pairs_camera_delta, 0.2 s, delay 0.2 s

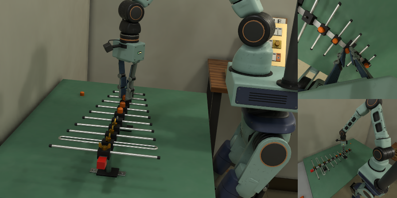R -80 -21 1603, -8 94 33, -77 -27 58, 17. Base. Camera 658, 8 -94 -33

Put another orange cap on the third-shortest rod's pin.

position x=+0 y=+4 z=+1 rotation rx=+0.0 ry=+0.0 rz=+0.1 grip=-17 | base forward=+0 left=+0 turn_left=+0.0
